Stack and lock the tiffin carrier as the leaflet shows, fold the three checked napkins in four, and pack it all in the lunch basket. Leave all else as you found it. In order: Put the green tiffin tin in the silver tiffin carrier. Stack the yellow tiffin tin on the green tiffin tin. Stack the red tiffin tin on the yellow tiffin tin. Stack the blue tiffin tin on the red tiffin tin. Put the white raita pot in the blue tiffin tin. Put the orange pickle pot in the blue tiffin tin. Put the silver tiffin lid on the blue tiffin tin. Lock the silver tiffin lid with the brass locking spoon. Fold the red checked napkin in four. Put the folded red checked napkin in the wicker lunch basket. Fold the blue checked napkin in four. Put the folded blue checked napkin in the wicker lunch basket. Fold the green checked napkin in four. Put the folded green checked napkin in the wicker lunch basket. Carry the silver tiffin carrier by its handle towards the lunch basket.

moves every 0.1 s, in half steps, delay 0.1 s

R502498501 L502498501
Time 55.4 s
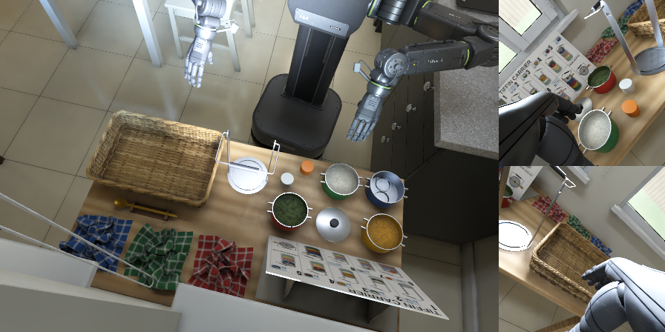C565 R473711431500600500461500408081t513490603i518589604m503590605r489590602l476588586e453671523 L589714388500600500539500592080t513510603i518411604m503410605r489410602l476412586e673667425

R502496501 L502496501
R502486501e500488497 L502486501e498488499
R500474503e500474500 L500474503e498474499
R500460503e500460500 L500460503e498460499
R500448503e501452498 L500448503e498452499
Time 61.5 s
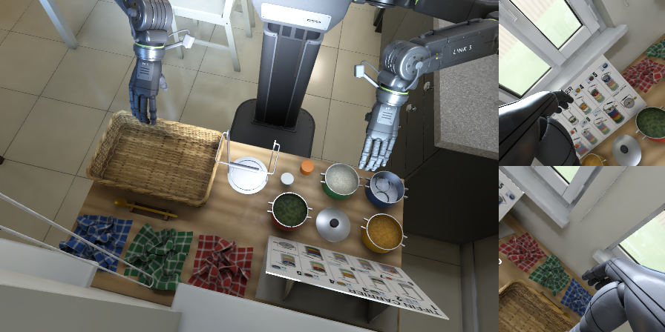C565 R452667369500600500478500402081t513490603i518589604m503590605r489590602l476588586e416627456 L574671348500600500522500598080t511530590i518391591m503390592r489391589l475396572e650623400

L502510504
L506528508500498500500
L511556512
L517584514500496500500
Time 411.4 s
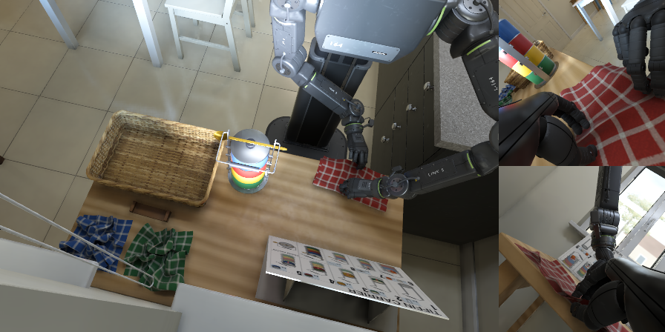C565 R607765376504574433504433426000t514535602i519548604m505548604r491536547l482535543e542717452 L597764351498600501593502464021t513475604i520442605m505442604r492466550l482466545e659659348

Lt500494499i500504500m500504500l500499499
Lt500495499i500503499m500503499r499499499l500499499
Lt500496499i500504499m500503499
Lt500496499m500503499r500499499l500500499
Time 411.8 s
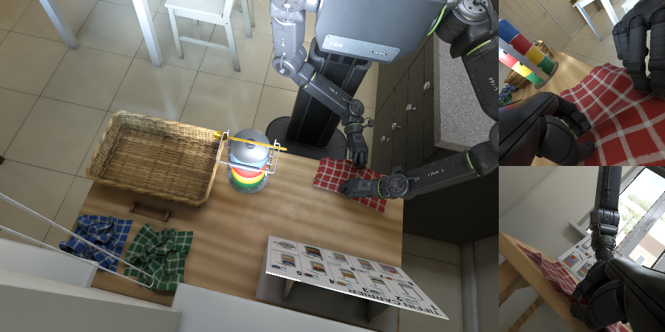C565 R607765376504574433504433426000t514535602i519548604m505548604r491536547l482535543e542717452 L597764351498600501593503464010t513469602i520447604m505446604r492465548l482465544e659660348

Lr500499499
Li499502500m500502500
Lm500502500
Lt500498500
Lt500497500i500502500m500502500
Li500502500m500502500
Lt500496499i500503500m500503500
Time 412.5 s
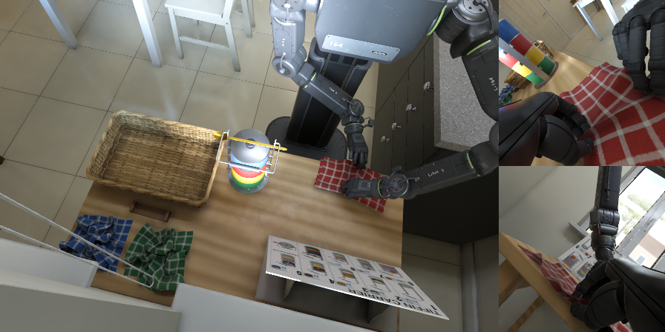C565 R607765376504574433504433426000t514535602i519548604m505548604r491536547l482535543e542717452 L597764351498600501593503464005t513467603i519450605m505449604r492464547l482465543e659659348

Li500503499
Lt500495498i500504499m500503499
Lm500503499
hold
Lt500496499
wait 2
R497490500 L499496502
R494482500498498499500 L500492500m500503499
R493472499 L498488499
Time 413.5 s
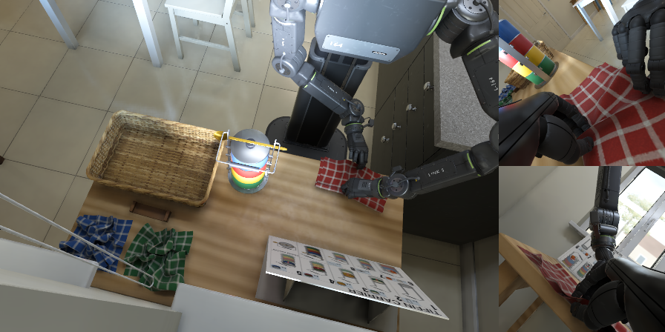C565 R607764376504574433504433426000t514535602i519548604m505548604r491536547l482535543e542717452 L597763351498600501593503464002t513466603i520451604m505451604r492464547l482465543e659659348

R493466499497498500500 L497482497
R491460498497498500500 L496476499500498500500t500496499
R490456497497498500500 L495470496
R490452497 L494466495498496499500
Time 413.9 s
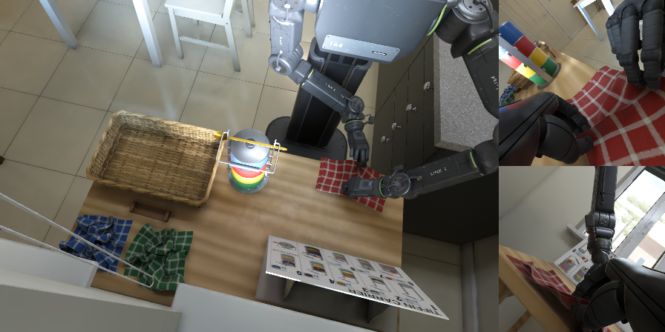C565 R606758375505573432505432427000t513535602i519548604m505547604r491536547l482535543e539717454 L596760351498600501594503465001t513465603i519452604m506451604r492464547l482465543e659657348

R487450497497498500500 L492464494i500503499m499503499
R487452497 L491462495500496497500t500496498
R487458497497496500500 L491462495500496497500
R487462497 L491462495500496497500
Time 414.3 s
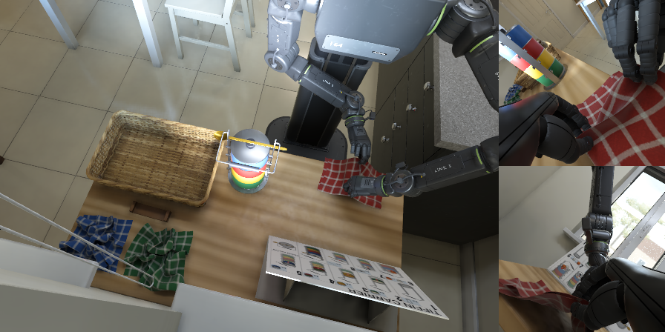C565 R604750374506573432506432427000t513535602i519548604m505547604r491536547l482535543e536716457 L595754349498600500594502467001t513465603i520452604m505452604r492464547l482465543e659651347

R486464498496498499500 L488464495
R483462499496498499500 L487462497500496497500
R480464499 L486464498t500495499
R476462501498498499500 L482462500500496500500e497472497
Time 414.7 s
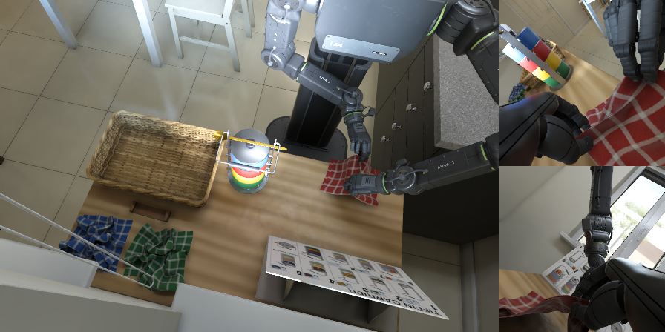C565 R602744374507572431508430429000t513535602i519548604m505547604r491536547l482535543e533716459 L594748348500600500595500469001t513465602i520452604m505452604r492464547l482465543e657645345

R475462502498498499500 L479462500500496500500e500476500
R472464505497498500500 L477462502500496500500
R471464504497498500500 L475464502500496500500i499503499
R469466505497498500500 L472464505500496500500
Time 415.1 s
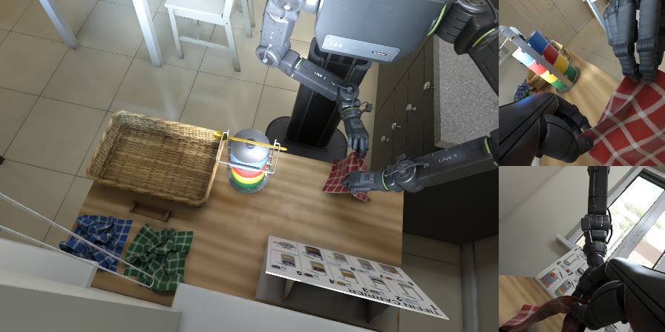C565 R598737374508571430508430429000t513535602i519548604m505547604r491536547l482535543e529716462 L590741348500600500596500471001t513465603i520452604m505452604r492464547l482465543e656639345

R469466505 L472466505500496500500
R468468507 L469468505500496500500
R465470507 L468472507500496500500
R462476507 L462476507
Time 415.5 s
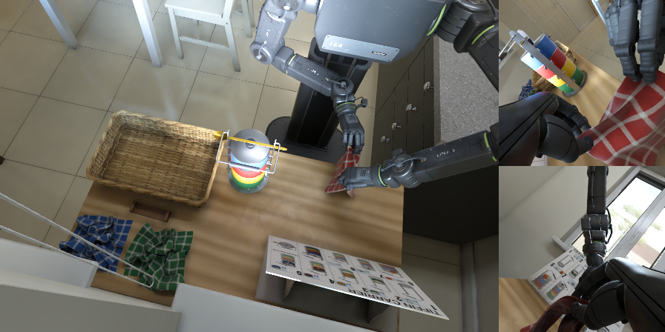C565 R592731375509571430509429430000t513535602i519548604m505547604r491536547l482535543e524714464 L585736348500600500597500474001t513465603i520452604m505452604r492464547l482465543e653634344

R458482509 L458482509
R454488511 L454488511
R453494513 L453494513
R453496513 L453496513
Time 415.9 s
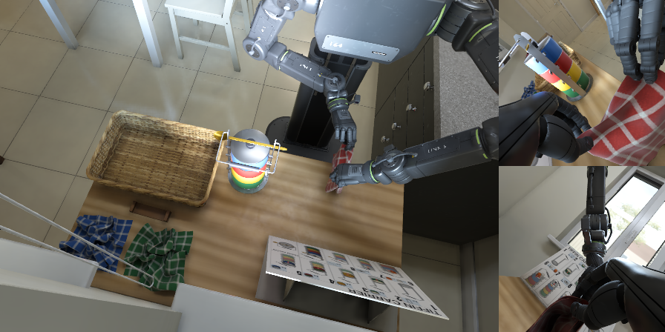C565 R585729376509571430509429430000t513535602i519548604m505547604r491536547l482535543e518713467 L578733350500600500597500475001t513465603i519452604m505452604r492464547l482465543e646631343

R454498511 L453496513
R454496511 L451496511
R454496511 L453496513
R460498510 L461496512
